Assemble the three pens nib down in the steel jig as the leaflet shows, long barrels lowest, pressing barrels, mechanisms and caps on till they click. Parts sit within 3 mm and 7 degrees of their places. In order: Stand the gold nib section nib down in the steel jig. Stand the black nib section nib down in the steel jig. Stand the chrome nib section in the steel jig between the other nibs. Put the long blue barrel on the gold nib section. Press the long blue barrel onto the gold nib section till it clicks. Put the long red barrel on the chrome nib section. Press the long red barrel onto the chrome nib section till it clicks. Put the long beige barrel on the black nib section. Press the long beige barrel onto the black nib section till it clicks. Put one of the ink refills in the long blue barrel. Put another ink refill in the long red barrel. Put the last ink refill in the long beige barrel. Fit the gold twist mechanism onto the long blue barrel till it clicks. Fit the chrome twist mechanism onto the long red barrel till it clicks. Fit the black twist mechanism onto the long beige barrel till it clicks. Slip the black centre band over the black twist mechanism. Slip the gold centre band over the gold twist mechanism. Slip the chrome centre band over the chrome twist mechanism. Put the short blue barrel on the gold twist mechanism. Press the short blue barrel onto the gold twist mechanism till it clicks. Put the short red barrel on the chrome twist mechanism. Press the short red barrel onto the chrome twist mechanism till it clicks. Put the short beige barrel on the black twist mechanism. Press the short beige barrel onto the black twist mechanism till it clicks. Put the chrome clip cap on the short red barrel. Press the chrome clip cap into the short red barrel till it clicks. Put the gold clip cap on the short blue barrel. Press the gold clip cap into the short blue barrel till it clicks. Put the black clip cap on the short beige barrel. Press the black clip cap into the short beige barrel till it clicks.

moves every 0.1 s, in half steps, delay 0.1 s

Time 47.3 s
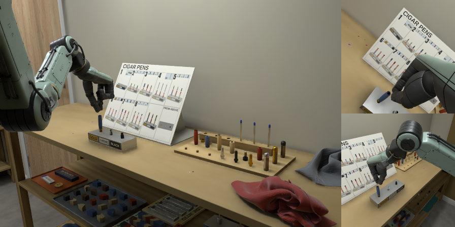C515 R430571546503600504561495579000t519546649i523560650m508553587r487549577e413545436

R494514506
R496516507
R497514506
R499512501
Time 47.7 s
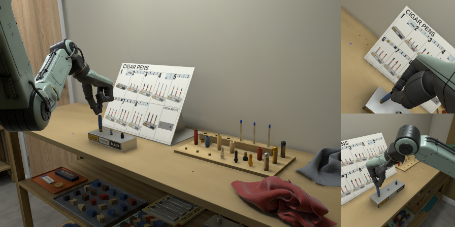C515 R429574547503600504561495579000t519545649i523560650m508553587r487549577e412545436

R499510499
R499506496
R499506496
R497510497t501506498i500500499
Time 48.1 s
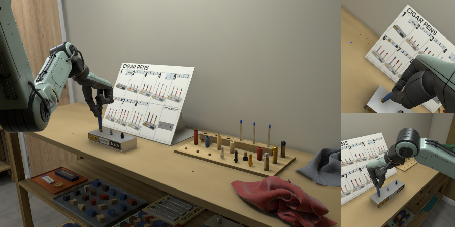C515 R429575547503600504561495579000t519545649i523560650m508553587r487549577e412545435

R499512499t501509498i501495498m500500498r500500498
R500516497i501495498m500500497r500501497
R500518497t501509498i500494498m500500496r500500497
R500518497i500495498m500500497r500501497
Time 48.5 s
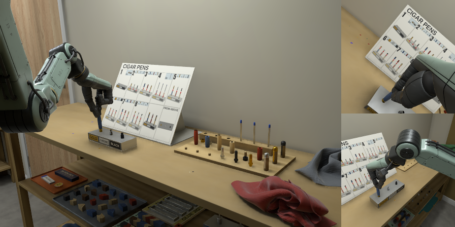C515 R429576547503600505561494579000t518546649i523558649m508553583r487549574e412545435

hold
Rt502510497i501494498m500500498
R500516497t503512497i501493498m500500498r500500498
R500510497t503510497i501495498r500500499
R501504499t503511497i501493497
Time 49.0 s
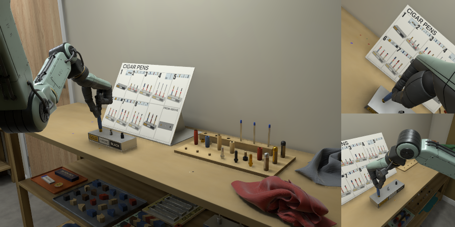C515 R429576547503600505561494579000t517546649i523560650m508553581r487550572e412545435

R503498500t503511497i501491497m500500499r500500499
R500492500t503512497i501490497m500501498
R500484500t503512497i502488496r500501498
R503478497t503504499i500499500r500501499
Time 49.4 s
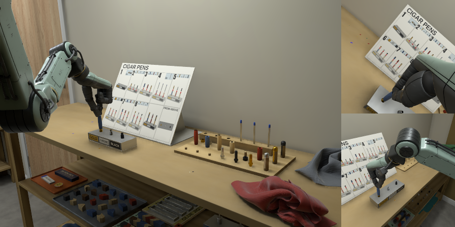C515 R429574547503600504561495579000t517547649i523560650m508553579r487550571e412545436

R507478493t502503500i499503501m500499504r500499503
R508482494t502504499i499501500m500499507r500498506
Rt503511497i501492497m500499505r500499504
Rt503510497i501492497m501500500r500500501
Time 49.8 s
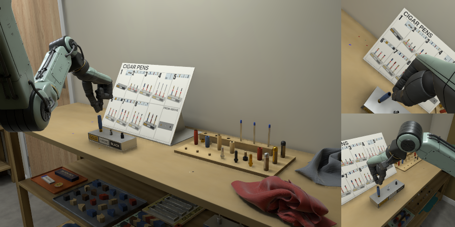C515 R430570546503600504561495579000t517548649i522563650m508552584r487549574e412545436

Rt503512496i502489496m500500497r500501497
Rt503507498i501495498m500500496
Rt502504498i501497499m500500497r500501497
Rm500500499r500500499
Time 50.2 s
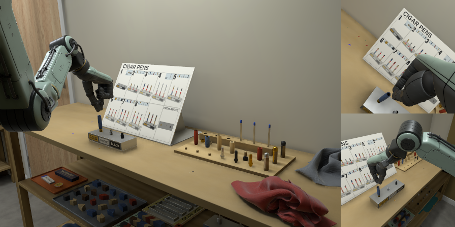C515 R430570546503600504561495579000t517549649i523563650m508552581r487550572e412545436

R508500497t502502499i500498500m500500501r500500501
R523500492t502495500i499505501m500500504r500499504
R544504482t501487500i498514501m500500507r500499506
R567506473t501486500i498515500m500500507r500499506
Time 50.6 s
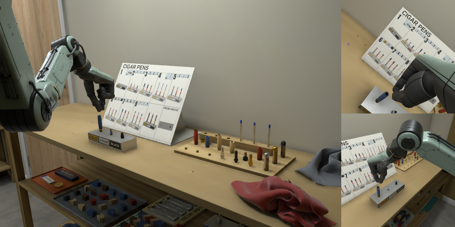C515 R433570544503600504561495579000t519546648i522565651m508552583r487549574e414546434

R584506468i499511499m500500505r500499505
R591506466
R593508463r500500501
R592506465i499501500
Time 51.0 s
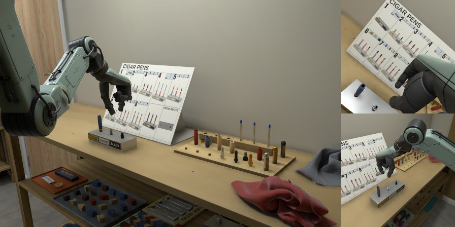C515 R452572537503600504560495580012t519534648i521578650m508552589r487548580e419547429

R593506466
R595508465t501501500
R595508465
R595508468
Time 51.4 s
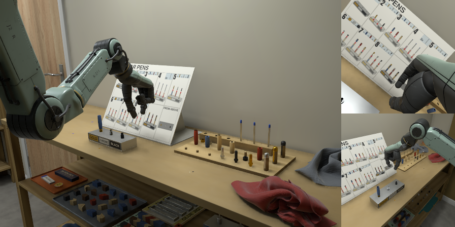C515 R476574528503600504560495580012t519534648i520579650m508552589r487548580e425547427

R595506471
R596506472
R598506476
R596508480
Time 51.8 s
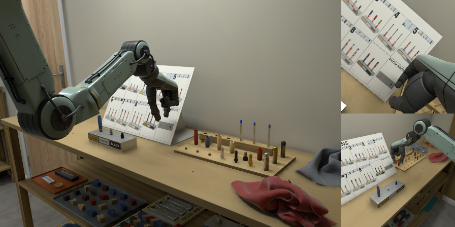C515 R495575523503600504560495580012t520534648i520579650m508552589r487548580e432546428

R593508486
R588508492
R571510495499502499500
R542514497
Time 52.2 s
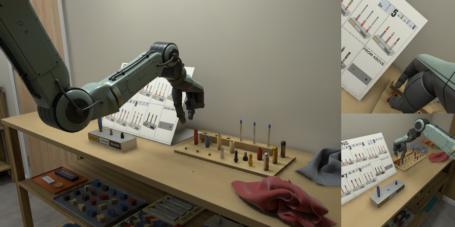C515 R515577520502600504561496579012t520534648i520579650m508552589r487548580e442542432

R520514500
R506506500
hold
hold
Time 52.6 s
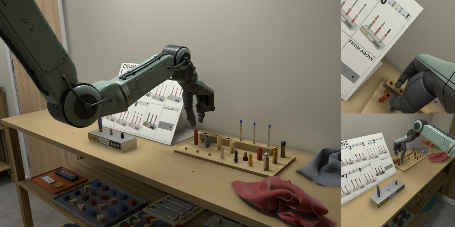C515 R519579520503600503561496579012t520534648i520579650m508552589r487548580e443541432

hold
R496516501500498500500
R494530503
R494536503
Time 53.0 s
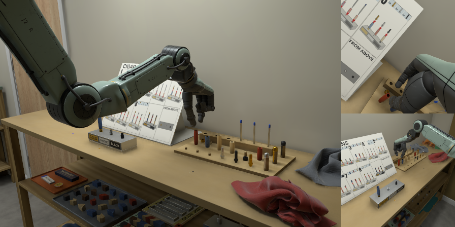C515 R518582520503600503560496580012t520534648i520579650m508552589r487548580e443542432

R496536501
R497532500
R500526500
R500514500
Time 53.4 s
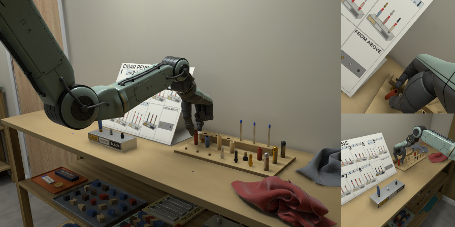C515 R518589520503600503560496580012t520534648i520579650m508552589r487548580e442542431

hold
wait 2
R500500500
Rt500502500i501497500
Rt500506500i501496500
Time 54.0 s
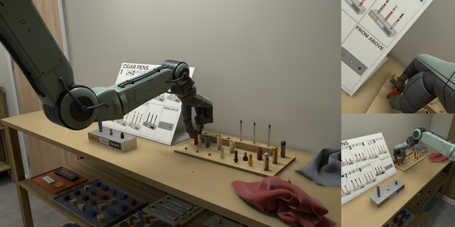C515 R518590520503600503560496580011t520535648i520578650m508552589r487548580e442542431

Rt500509500i501496500
Rt500503500i500496500
Rt500503500i500496500
Rt500502500i500496500
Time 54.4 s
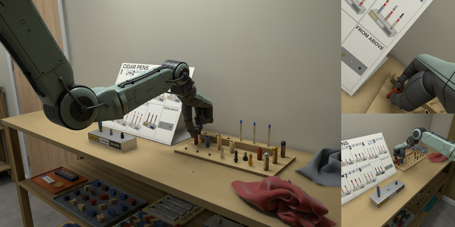C515 R518590520503600503560496580002t520541648i521573650m508552589r487548580e442542431

Rt500503499i500497499
Rt500508497i501492497m500500497r500500497
Rt501513496i502487495m500499496r500500496
Rt501513496i502486495
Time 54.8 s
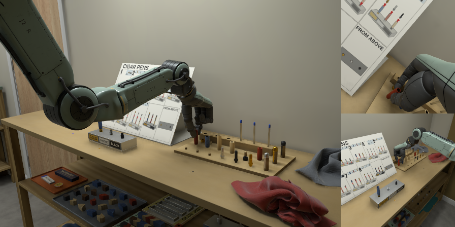C515 R518590520503600503560496580000t519543648i521571649m508552587r487549577e442542431

R500492500t502513496i502487496m500500496r500500497
R500476500m500500496r500500497
R496464501i502488496m500500496r500500497
R486456500m500500496r500501497
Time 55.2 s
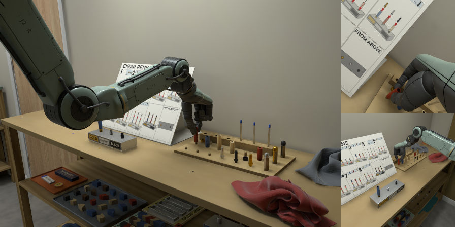C515 R517585521503600503560495580000t519543648i521570650m508552582r487549573e442542431

R469458500m500500496r500501497
R446464503
R425474501m500501497r500501497
R409484503
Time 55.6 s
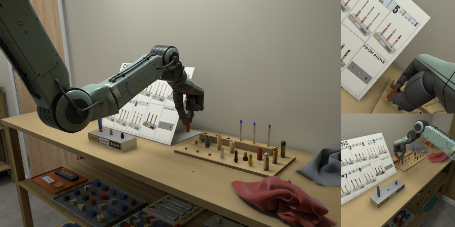C515 R506577521503600504560495580000t519543648i522570650m508552578r487550570e436544429

R401488505
R401490508m500501498r500501498
R401492511
R400492515
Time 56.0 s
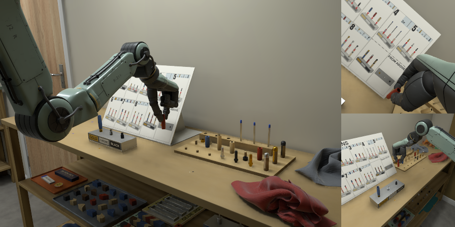C515 R484575523504600504560495579000t519543648i522570650m508554576r487551567e426548424

R400490521
R402490524
R404492528500500503500
R405490532
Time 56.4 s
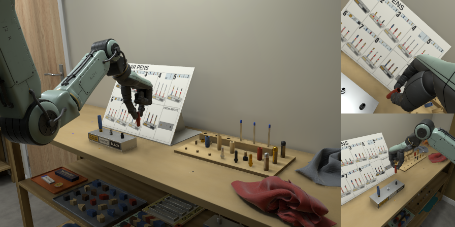C515 R462573528503600504561495579000t519543648i522570650m508554575r487551567e420548423

R411490532
R415494531
R431500524
R458508514
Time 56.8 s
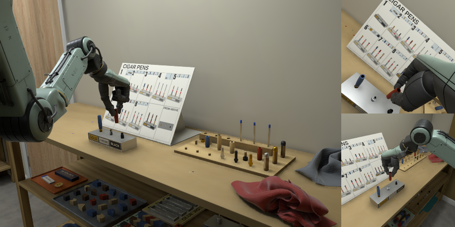C515 R444571534503600503561495579000t519543648i522570650m508554575r487551567e416548427

R480512508
R494506503
Rt503513496
hold
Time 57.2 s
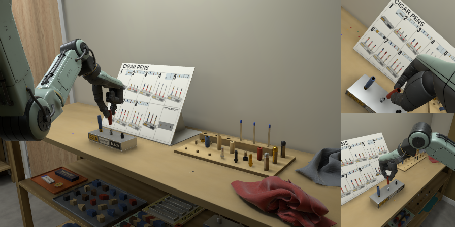C515 R441573535503600503561496579000t519543648i522570650m508554575r487551567e415548427

hold
R499508501
R499518501501500499500
R497520500500500497500
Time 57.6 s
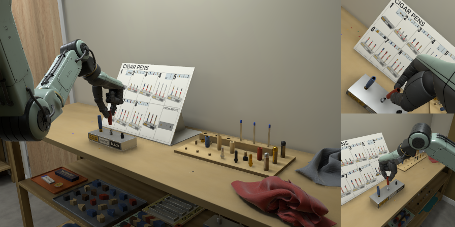C515 R441575536503600504561495579000t520543648i522570650m508554575r487551567e415548426

R497516500
R497512500
R499510499
R500508500
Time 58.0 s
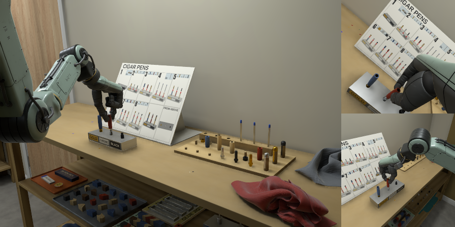C515 R441578535504600503560495579000t520543648i522570650m508554575r487551567e415548425

R500508500
R500508500
R500508500
R501508501
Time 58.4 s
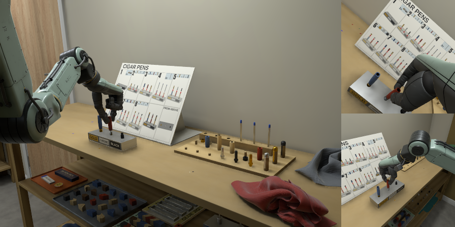C515 R441579536504600504560495579000t520543648i522570650m508554575r487551567e415548425

hold
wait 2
Rt502507498i501494498
Rt500499500i500499500
Ri500501500
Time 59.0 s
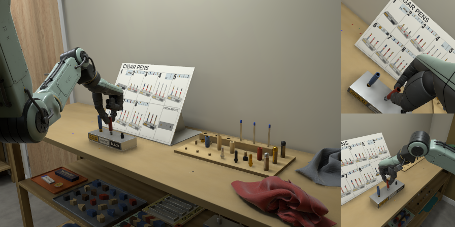C515 R441579536504600504560495579000t520543648i522571650m508554575r487551567e415548425

Rt500499500
Ri500501500
Rt500499500i500501500
Rt500497500i499503500
